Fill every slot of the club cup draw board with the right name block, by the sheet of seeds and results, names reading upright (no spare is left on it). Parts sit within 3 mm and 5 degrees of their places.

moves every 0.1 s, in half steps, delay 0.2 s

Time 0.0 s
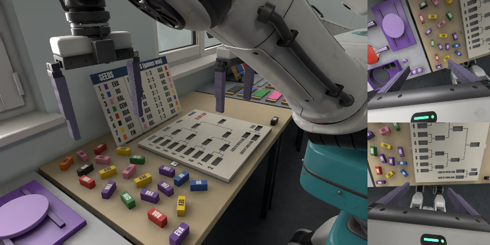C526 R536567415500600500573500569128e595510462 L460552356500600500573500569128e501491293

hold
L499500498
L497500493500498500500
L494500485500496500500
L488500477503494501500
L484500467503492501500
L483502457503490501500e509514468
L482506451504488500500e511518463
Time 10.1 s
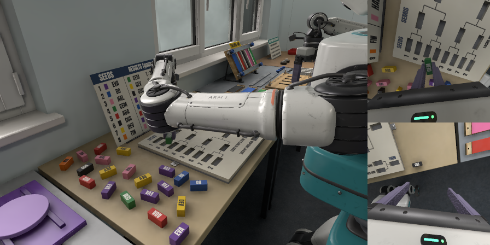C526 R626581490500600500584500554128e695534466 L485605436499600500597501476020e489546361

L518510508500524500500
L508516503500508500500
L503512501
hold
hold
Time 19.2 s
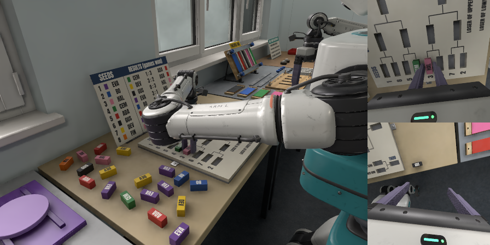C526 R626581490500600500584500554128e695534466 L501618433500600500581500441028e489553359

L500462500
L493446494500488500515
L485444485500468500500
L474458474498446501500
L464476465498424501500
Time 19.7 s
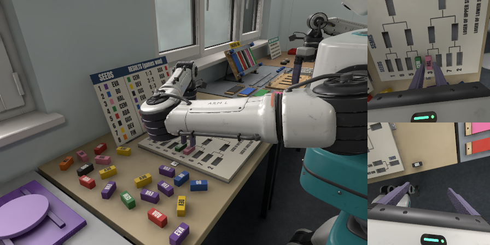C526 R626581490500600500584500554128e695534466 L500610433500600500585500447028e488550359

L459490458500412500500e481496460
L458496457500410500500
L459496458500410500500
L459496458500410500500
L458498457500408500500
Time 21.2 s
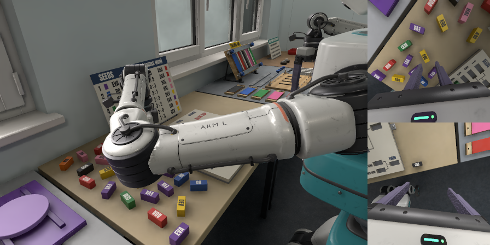C526 R626581490500600500584500554128e695534466 L467606398500600500465500594043e480550326

L489514489500484500500
L494514496
hold
hold
hold
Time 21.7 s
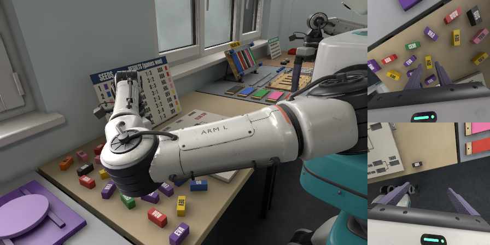C526 R626581490500600500584500554128e695534466 L463608395500600500443500582043e480551323

L501524502
L503546501
L502548499
L500538500501500502482
L500526500
L500516500
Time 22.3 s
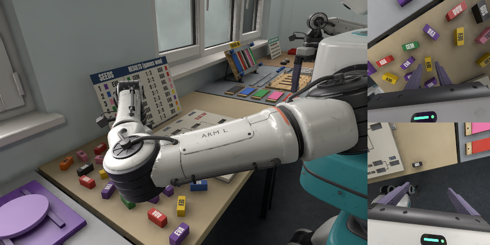C526 R626581490500600500584500554128e695534466 L464616395500600500444500583043e481554322

L500508500
hold
hold
L500500500500500500475
hold
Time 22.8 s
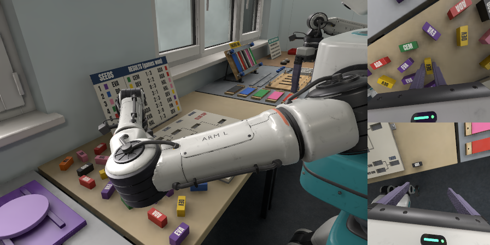C526 R626581490500600500584500554128e695534466 L464620395499600500444500583025e481556322

hold
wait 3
L500466500e494480502
L503434501500504500500
L514428507500522500500
L529442514499542498500
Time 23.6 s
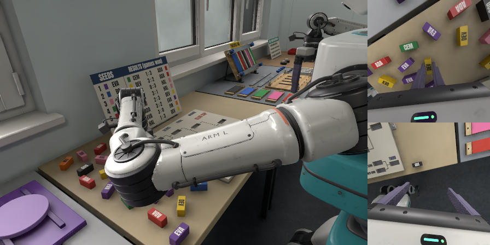C526 R626581490500600500584500554128e695534466 L464618395499600500444500583020e481555322

L544464523499566498500
L554484527500584500500
L560494530500590500500
L560494530500590500500e501496528
L560496530499590498500e501492534
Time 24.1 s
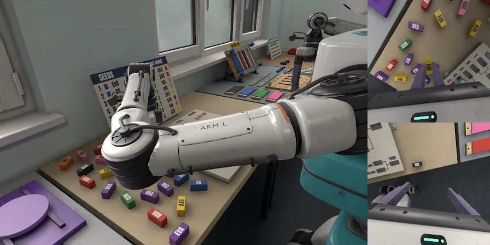C526 R626581490500600500584500554128e695534466 L473604400500600500489500599020e480550326

L558496530499590498500
L560500530500590500500
L560500530500590500500
L560500530500590500500
L558502530500590500500
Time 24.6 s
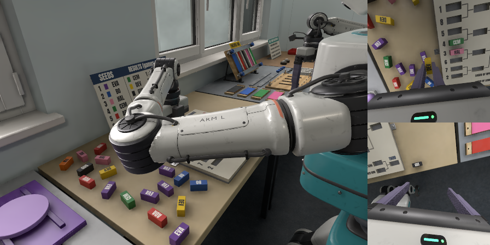C526 R626581490500600500584500554128e695534466 L489603408500600500568500573020e481550334

L558504530500592500500e509494542
L560506530500592500500
L560506530502590499500
L557508528502586499500
L547506524500572500500
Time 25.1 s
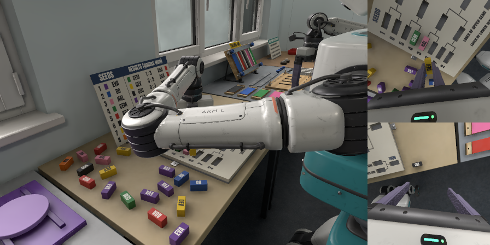C526 R626581490500600500584500554128e695534466 L505604416499600500600501495020e483549346

L533506517500552500500
L517512510500526500500
L509516505
L503512501
L500504500500500500500
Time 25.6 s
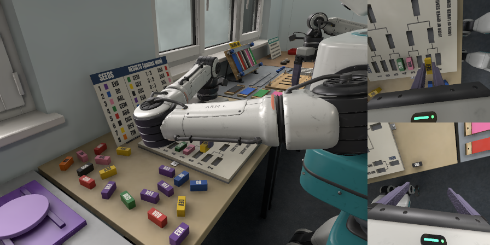C526 R626581490500600500584500554128e695534466 L516607422499600500581501441020e486550354

hold
hold
L500516500
L502530499
L501532497
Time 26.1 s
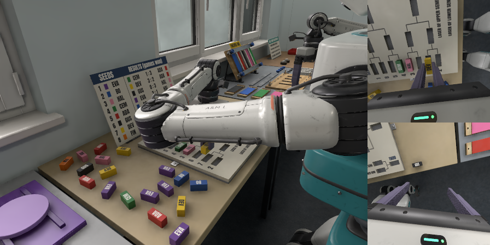C526 R626581490500600500584500554128e695534466 L517608422500600500581501441020e486551354

L500524500
L500518500
L500518500
L500518500
L500516500
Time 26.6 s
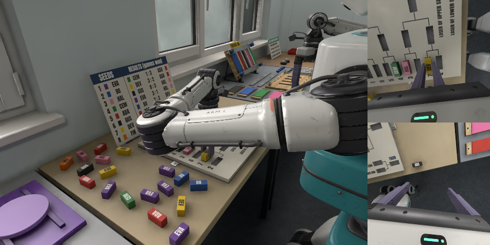C526 R626581490500600500584500554128e695534466 L517616422500600500581500441020e487554353

hold
hold
hold
L500500500500500500510
L500500500500500500508
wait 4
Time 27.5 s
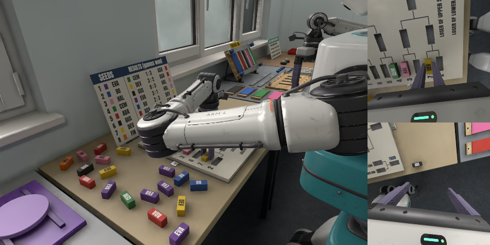C526 R626581490500600500584500554128e695534466 L517618422500600500581500441020e487556353

L500488500
L500464500e495474504
L492446490500500500515e489466494
L476442473500502500500e483470475
L457454453499504498500
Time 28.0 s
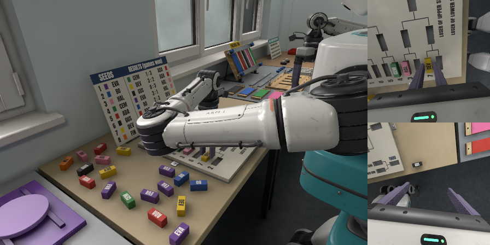C526 R626581490500600500584500554128e695534466 L517615422500600500581500441028e487553353

L440474434499506498500
L432494424498506501500
L431504422498506501500
L440506432500506500500
L453506448500506500500
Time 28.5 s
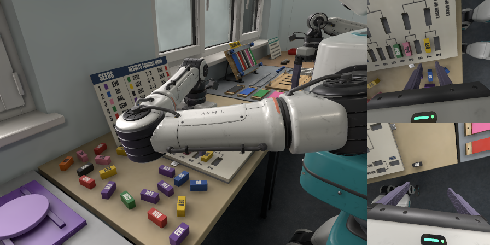C526 R626581490500600500584500554128e695534466 L504605408500600500579500438043e481548337

L472510468
L491516489
L500516500
hold
hold
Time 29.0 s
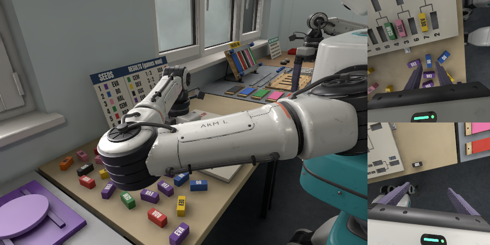C526 R626581490500600500584500554128e695534466 L494607396500600500576500435043e480548322

hold
L501522502500502500500
L501544502
L503548501
L500538500500502500482
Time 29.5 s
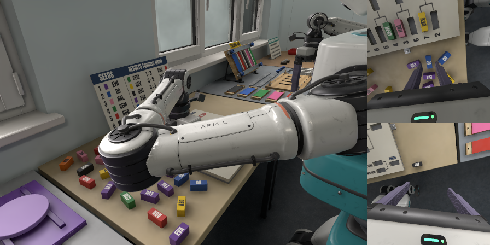C526 R626581490500600500584500554128e695534466 L494610396500600500576500435043e480550323

L500526500
L500518500
hold
hold
L500500500500498500475
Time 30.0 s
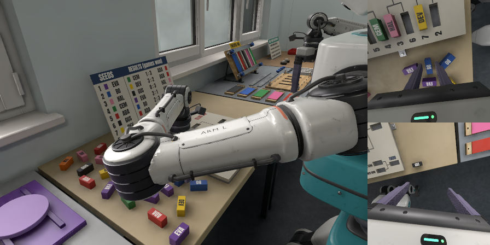C526 R626581490500600500584500554128e695534466 L494620396500600500575500434043e481553323

hold
L500500500500500500500
hold
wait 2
L500466500
L503434503e493470505
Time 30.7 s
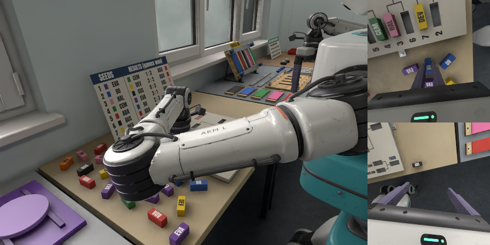C526 R626581490500600500584500554128e695534466 L494620396500600500575500434020e481554323

L521428513500498500500e494468522
L544442527
L567464542499496498500
L582484553500492500500
L589498559500492500500
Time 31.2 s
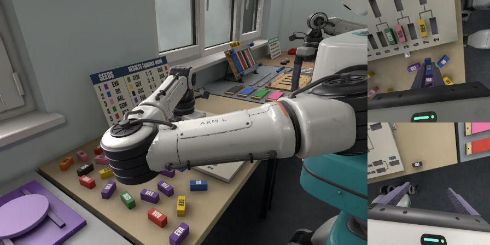C526 R626581490500600500584500554128e695534466 L499606399500600500576500435020e480548327

L588504557500492500500
L571508546
L550508533502496499500
L528512516
L511516506
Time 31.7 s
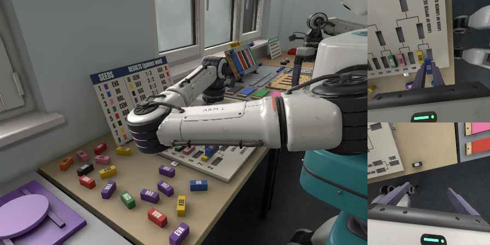C526 R626581490500600500584500554128e695534466 L521605414499600500580500440020e485550350

L501512502
hold
L500500500
hold
L500502500
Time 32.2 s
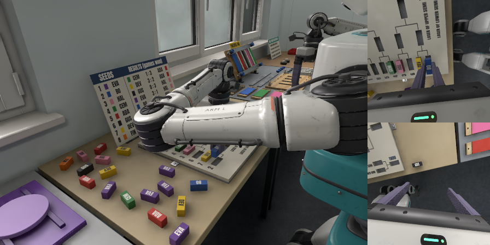C526 R626581490500600500584500554128e695534466 L525608416500600500581500441020e486552353

L500516500498500501500
L500532500498498501500
L500532500
L498524501
L500518500
L500518500
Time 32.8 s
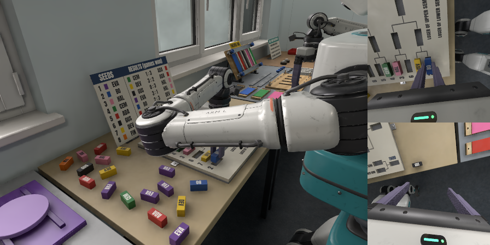C526 R626581490500600500584500554128e695534466 L525613416500600499581500442020e487554353

L500516500
L500514500e500500500
L500510500
hold
hold
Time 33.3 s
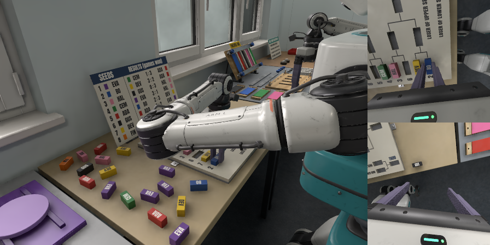C526 R626581490500600500584500554128e695534466 L525618416499600499581500442020e487556352

L500500500500500500510
L500500500500500500508
hold
hold
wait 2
L500488500
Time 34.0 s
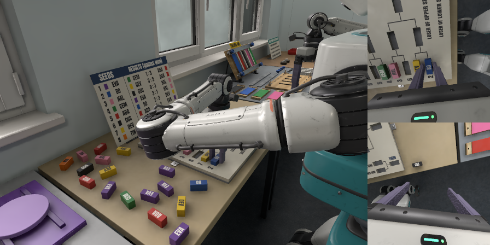C526 R626581490500600500584500554128e695534466 L525618416500600500581500442028e487556352

L500464500
L491446489500492500515
L476440469500478500500
L458452446498460501500
L442472427500444500500
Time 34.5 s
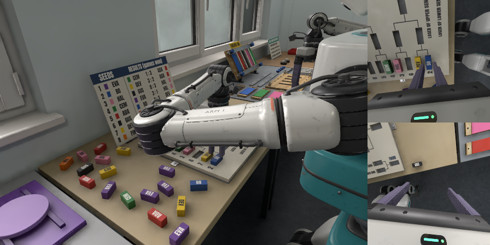C526 R626581490500600500584500554128e695534466 L523610415500600500584500445028e486553352

L433488415499436498500
L431494412499436498500
L431496412498436501500e491482385
L431498412498434501500
L431500412498434501500
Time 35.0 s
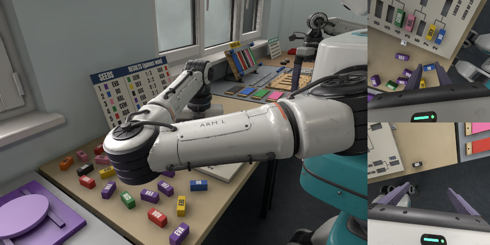C526 R626581490500600500584500554128e695534466 L507604393500600500600500497043e480550327

L431504412500436500500
L432508413500436500500
L432510413500436500500
L439512421498442501500
L453508439498456501500
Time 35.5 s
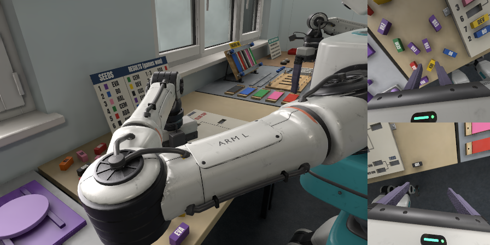C526 R626581490500600500584500554128e695534465 L488605369500600500582500557043e484544296

L468510465498474501500
L485516489500488500500
L494516500
hold
hold
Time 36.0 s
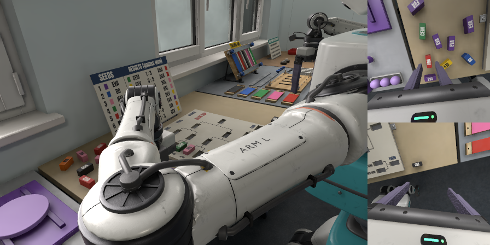C526 R626581490500600500584500554128e695534466 L479608358500600500562500578043e490541283

hold
L501524502500502500500
L500546500
L499548498
L500538500500502500482
L501526502
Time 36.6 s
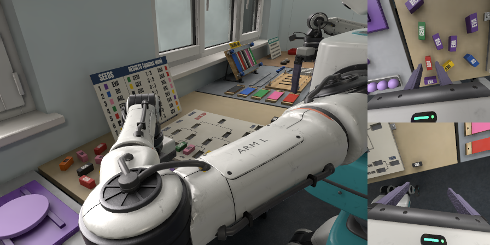C526 R626581490500600500584500554128e695534466 L478613358500600500563500578043e490542284

L500516500
hold
L500502500
L500500500500500500475
hold
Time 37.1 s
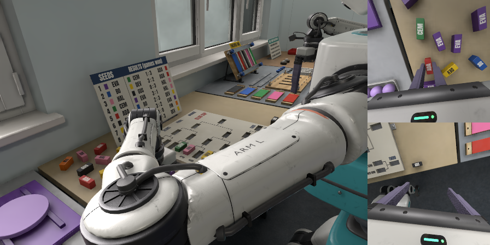C526 R626581490500600500584500554128e695534466 L478620358500600500564500577025e490543284

hold
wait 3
L500468500
L500436504
L507428527498510501500
L514438555498524501500
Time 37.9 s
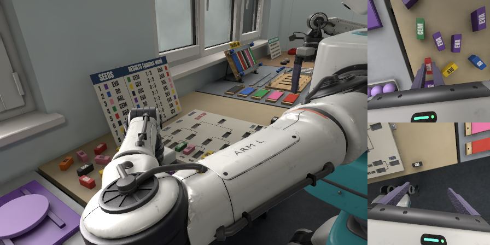C526 R626581490500600500584500554128e695534466 L478617358500600500564500577020e490543284

L521460587500536500500e462514587
L525480609500546500500e461516609
L528490616500550500500
L528492616500548500500
L528494616502548499500
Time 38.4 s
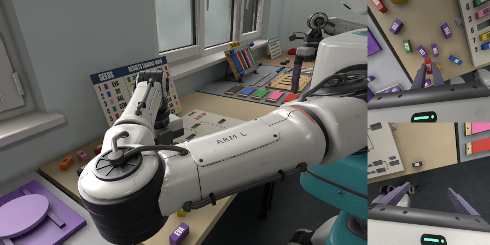C526 R626581490500600500584500554128e695534466 L483603376500600499581500558020e482545301

L528496616502550499500
L528498616503550501500
L529500618503548501500
L529502618503548501500e526490610
L528504616503548501500
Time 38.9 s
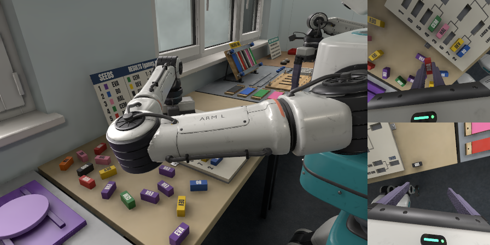C526 R626581490500600500584500554128e695533466 L490602408501600499599500515020e480548335

L528506616503548501500
L528510616503550501500
L526512617503550501500
L525512613503546501500
L519508594503538501500
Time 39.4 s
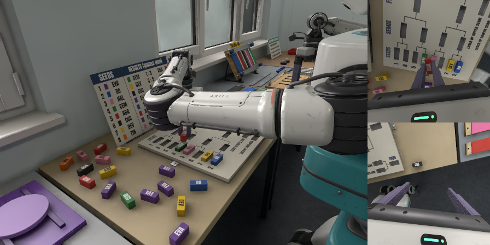C526 R626581490500600500584500554128e695534466 L498603440500600499595499468020e492545366

L515508567503528501500
L506514536504514500500
L500518515
L497514503
hold
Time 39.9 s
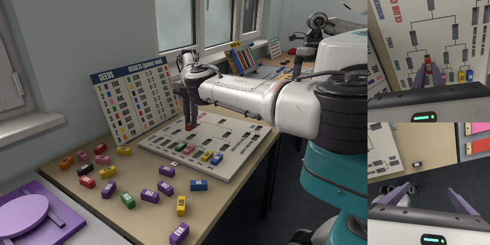C526 R626581490500600500584500554128e695534466 L504606461500600499580499441020e511542387

hold
hold
L500516500498500501500
L502532499
L502532499
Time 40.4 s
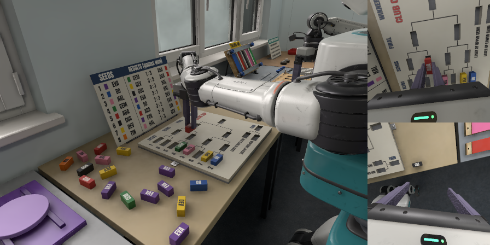C526 R626581490500600500584500554128e695534466 L503608462500600500581500441020e511543387

L501524502501498502500
L500518500
L500518500500500500500
L500518500
L501516502
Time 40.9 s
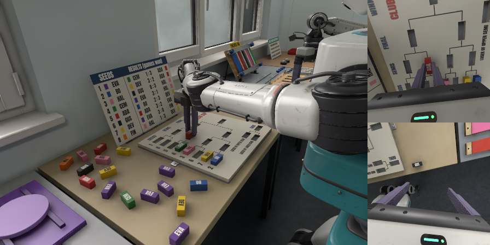C526 R626581490500600500584500554128e695534466 L504615461499600499581500441020e513546387

L500508500
hold
hold
L500502500500500500510
L500502500500500500508
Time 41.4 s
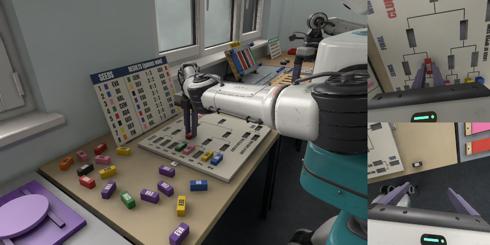C526 R626581490500600500584500554128e695534466 L504618462500600500581500441020e513548387

hold
hold
L500496500
L500474500
L498450496500500500515
L498442473500496500500e455476469
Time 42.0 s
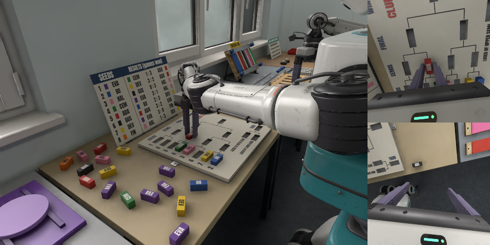C526 R626581490500600500584500554128e695534466 L504617461500600499581500441028e513548387

L494450442500490500500e426486442
L488466414500486500500e415502420
L489482399499482498500e420510410
L489490388497480499500
L489492379497480499500
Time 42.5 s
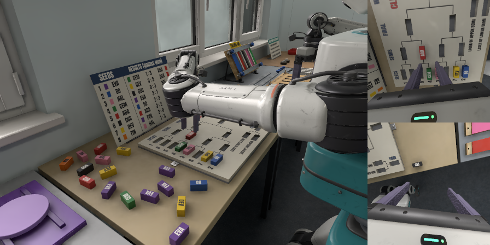C526 R626581490500600500584500554128e695533465 L502605448499600500585501448043e499544375

L488494375499480498500
L488496375498478496500
L488500375497478497500
L486504376497480499500
L487506373497480499500e485496374
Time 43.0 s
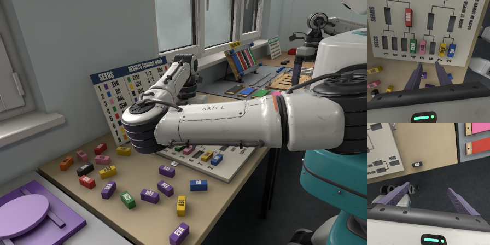C526 R626581490500600500584500554128e695533465 L499603418499600501593501464043e483548346

L488508375497478499500e495490372
L488512375497478499500e508488371
L488512377499480498500
L489512394499482498500
L491510421497486499500
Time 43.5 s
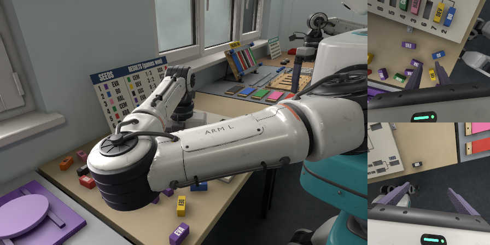C526 R626581490500600500584500554128e695534466 L495605381499600500599501485043e480547311

L495512457497492499500
L499516487
L501514502
hold
hold
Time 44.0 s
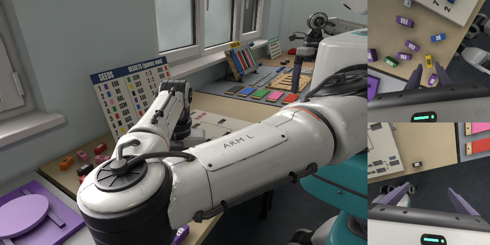C526 R626581490500600500584500554128e695534466 L494608367500600500600500493043e486544292

L500524500
L501546502
L502548504
L501538502500500500482
L500526500
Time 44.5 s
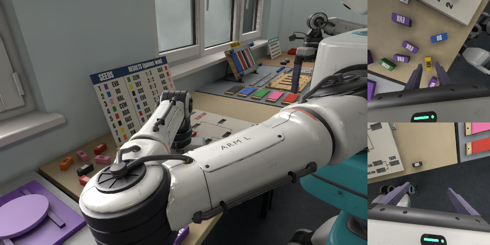C526 R626581490500600500584500554128e695534466 L494615367500600499600500493043e486545293

L500516500
hold
hold
L500500500500500500475
hold
